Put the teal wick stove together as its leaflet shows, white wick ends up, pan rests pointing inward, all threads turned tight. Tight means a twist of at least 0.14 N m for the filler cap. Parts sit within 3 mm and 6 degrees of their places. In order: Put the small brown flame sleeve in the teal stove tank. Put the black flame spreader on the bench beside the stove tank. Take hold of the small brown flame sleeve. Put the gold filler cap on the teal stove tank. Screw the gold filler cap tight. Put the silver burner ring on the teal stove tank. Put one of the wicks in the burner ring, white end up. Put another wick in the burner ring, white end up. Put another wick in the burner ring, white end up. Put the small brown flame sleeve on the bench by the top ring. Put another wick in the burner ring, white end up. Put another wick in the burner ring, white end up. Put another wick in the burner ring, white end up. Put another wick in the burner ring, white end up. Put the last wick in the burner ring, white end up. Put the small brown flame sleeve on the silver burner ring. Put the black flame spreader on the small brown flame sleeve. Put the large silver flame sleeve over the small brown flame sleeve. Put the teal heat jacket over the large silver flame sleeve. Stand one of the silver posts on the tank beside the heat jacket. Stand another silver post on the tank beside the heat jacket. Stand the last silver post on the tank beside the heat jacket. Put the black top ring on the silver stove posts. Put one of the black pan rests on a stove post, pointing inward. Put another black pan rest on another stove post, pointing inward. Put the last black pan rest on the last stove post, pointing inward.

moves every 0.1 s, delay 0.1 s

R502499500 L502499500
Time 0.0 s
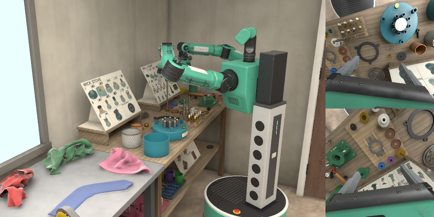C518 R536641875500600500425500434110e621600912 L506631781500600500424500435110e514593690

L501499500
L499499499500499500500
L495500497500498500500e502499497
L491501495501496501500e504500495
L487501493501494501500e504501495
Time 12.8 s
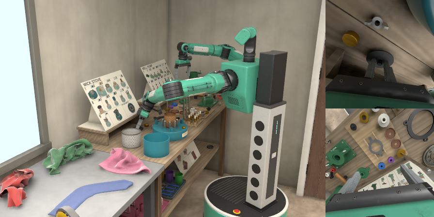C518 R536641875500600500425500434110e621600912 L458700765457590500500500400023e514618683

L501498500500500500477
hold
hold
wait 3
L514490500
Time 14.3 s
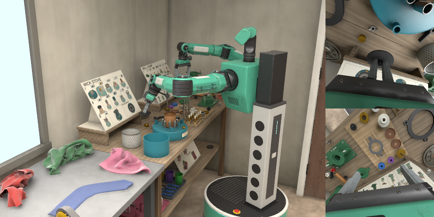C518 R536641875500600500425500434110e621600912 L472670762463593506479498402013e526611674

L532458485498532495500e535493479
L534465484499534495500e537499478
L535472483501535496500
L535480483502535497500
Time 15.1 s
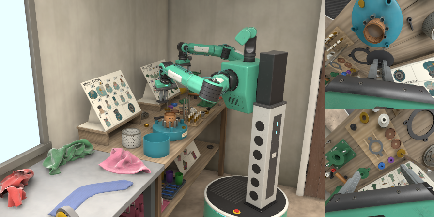C518 R536641875500600500425500434110e621601912 L501649748490594533406502467013e559612657

L529512487507529503500e532523492
L518508492505517502500
L507502497
hold
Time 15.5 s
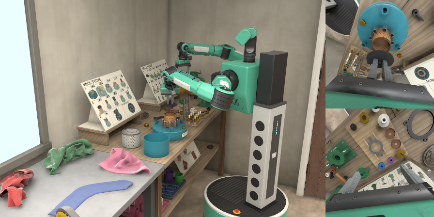C518 R536641875500600500425500434110e621601912 L511653743500590543400500500013e573620654

hold
L493496500499499500500
L484496501499497500500
L471505503500495500500
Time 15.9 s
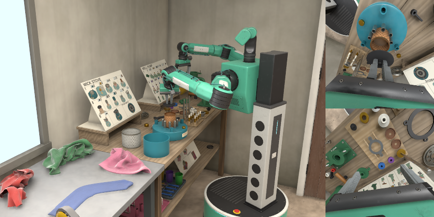C518 R536641875500600500425500434110e621601912 L508652743500591542400500499013e572620654

L462515504500493500500
L458523504500491501500
L458528504500491501500
L460531503500492501500e471502509
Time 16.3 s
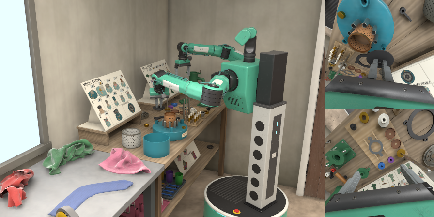C518 R536641875500600500425500434110e621601912 L491660745496591542401501488013e561617656

L461534503500492501500e472504509
L464536503500493501500
L467539503500493501500
L471542502500494501500
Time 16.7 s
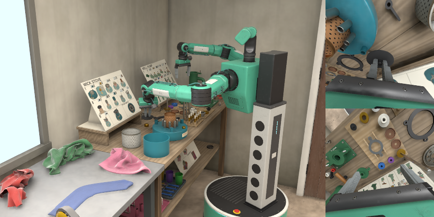C518 R536641875500600500425500434110e621600912 L474676746491591541403501478013e548618660

L477543502500495501500
L485541501e480505510
L492535500500498501500e484505509
L497520500e491502505
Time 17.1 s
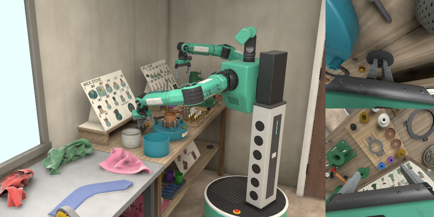C518 R536641875500600500425500434110e621600912 L465695747489591541404501472013e538619665

hold
hold
hold
L502501499
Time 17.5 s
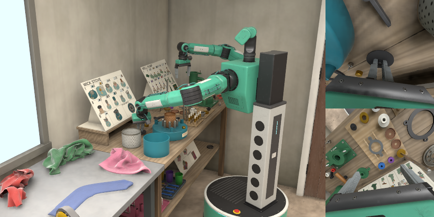C518 R536641875500600500425500434110e621600912 L464698747488591540404500471013e537619666

L501504499
L501503500
hold
hold
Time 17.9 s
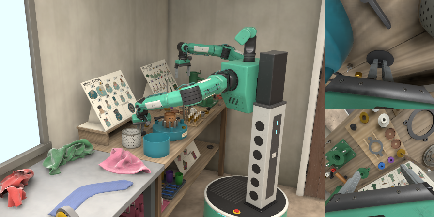C518 R536641875500600500425500434110e621600912 L464700747488591541404500471013e536619666

hold
L501498500500500500511
hold
hold
hold
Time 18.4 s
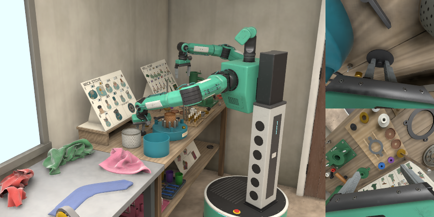C518 R536641875500600500425500434110e621600912 L464700747488591540404500471024e536619666

L502491500
L502478500
L505465499499499500505
L510457499497499499500
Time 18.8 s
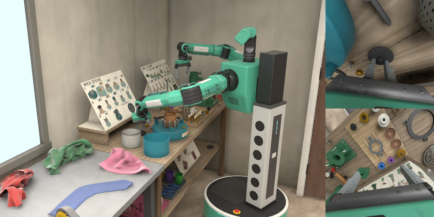C518 R536641875500600500425500434110e621600912 L464696747488591541404500471024e538619665

L517455499496499498511e510498495
L523457498495498497500e510499495
L529460497493497497512
L536467496491497496500
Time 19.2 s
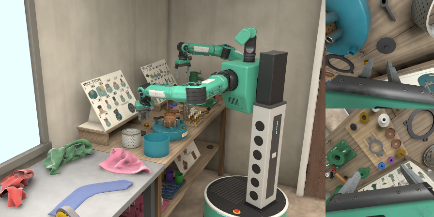C518 R536641875500600500425500434110e621600912 L471677747490593535405501469036e543618662

L542474496490497495515
L546480496489496495500
L549487496488496495515
L550494495487495495500e506494498
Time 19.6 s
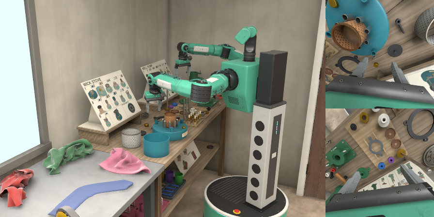C518 R536641875500600500425500434110e621600912 L488665745494598520407502463063e548614660

L547500496488496495510
L541505496490497496500
L529505497493497497500
L514503499
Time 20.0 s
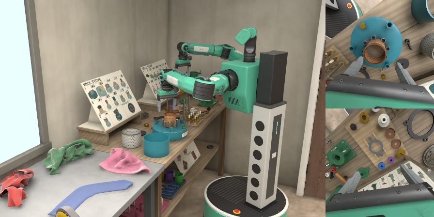C518 R536641875500600500425500434110e621600912 L507665743499600503409500457088e552611660

L504500500
hold
hold
L501507500499500500500
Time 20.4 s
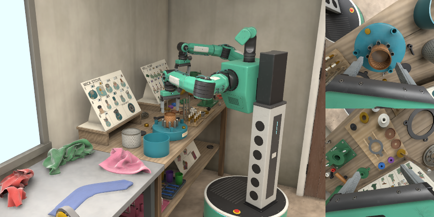C518 R536641875500600500425500434110e621600912 L511666743501600500410500456088e552610660

L501516499
L502520500
L502518500
L501511499
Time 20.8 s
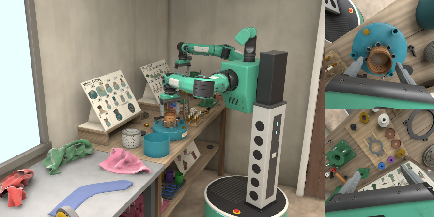C518 R536641875500600500425500434110e621600912 L511672743501600499410500456088e551609660

L501503499
hold
L502499500500500500460
L501499500500500500460
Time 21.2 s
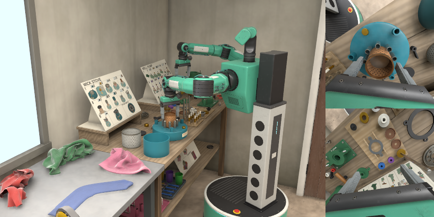C518 R536641875500600500425500434110e621600912 L511675743501600499410500456088e551608660

L501499500500500500460
L501498500500500500490
L501498500500500500490
L501499500500500501490
Le498504501
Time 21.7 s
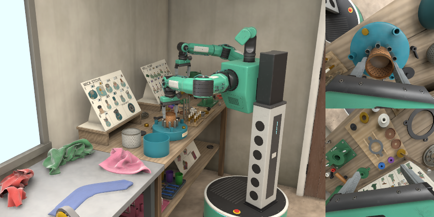C518 R536641875500600500425500434110e621600912 L510675743501600499410501456068e550608660

L502499500500500500500
hold
hold
hold
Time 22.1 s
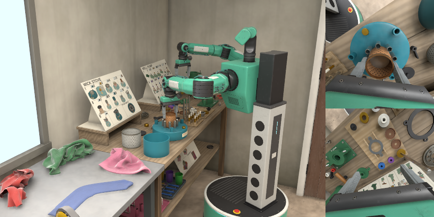C518 R536641875500600500425500434110e621600912 L511675743501600499410500456068e550609660

L501490500
L501482500
L501479499
L501478499
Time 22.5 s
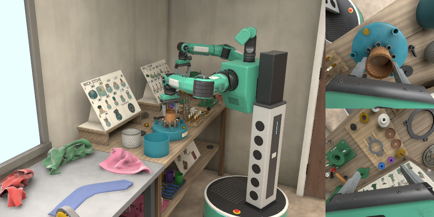C518 R536641875500600500425500434110e621600912 L511670743501600499410500456068e551609660

L501477500
L502476501e497504500
L502472500e495505502
L501470500e494503502
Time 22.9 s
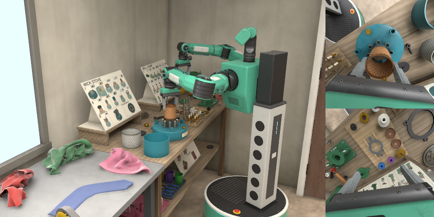C518 R536641875500600500425500434110e621600912 L511660743501600499410500456068e551610660

L501480500
hold
hold
hold
hold
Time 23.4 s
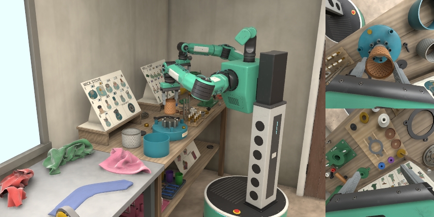C518 R536641875500600500425500434110e621600912 L511654743501600499410500456068e550611660

hold
R502489500
R502481500
R502486499
hold
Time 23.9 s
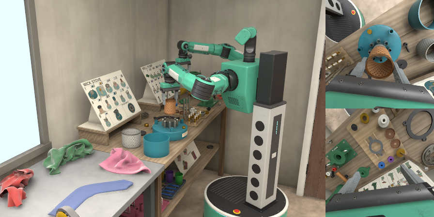C518 R536637876500600500424500434110e621599911 L511654743501600499410500456068e550610660

R501499500
hold
hold
hold
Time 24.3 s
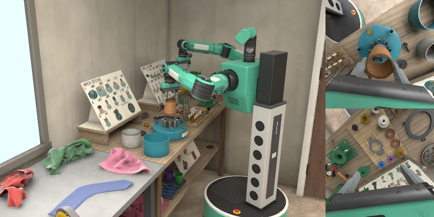C518 R536636875500600500425500434110e621598911 L511654743501600499410500456068e550611660

R503498499
hold
R502498500
hold
hold
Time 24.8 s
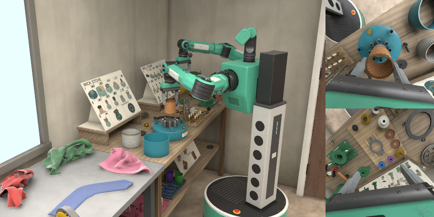C518 R537636875500600500425500434110e621598911 L511654743501600499410500456068e550610660

hold
B499501503
R502499500 B498504511
B495507523
B492511535
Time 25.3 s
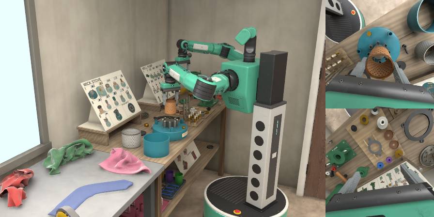C518 R534636872500600500426500433110e619598910 L511654739501600499411500454068e552610658

B490515546
B488518556
B485519564
B484521570
